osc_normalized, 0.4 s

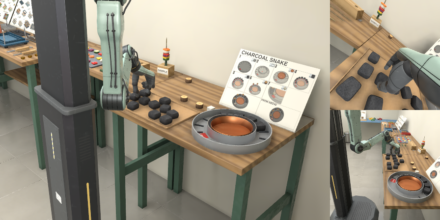R 424 288 61, 0 0 -100, 99 10 0, 31, tips 19 21 148, 19 91 150, 8 53 89, -13 49 80. Base. Camera -647 -1196 836, 57 70 -43, 78 -63 3

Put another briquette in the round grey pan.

[-0.001, 0.001, -0.152, 0.005, -0.006, 0.007, 0.42, 0.000, 0.000, 0.000, 0.000, 0.000, 0.000, 0.000, 0.000, 0.000, 0.000, 0.000, 0.000, 0.000, 0.000, 0.000]
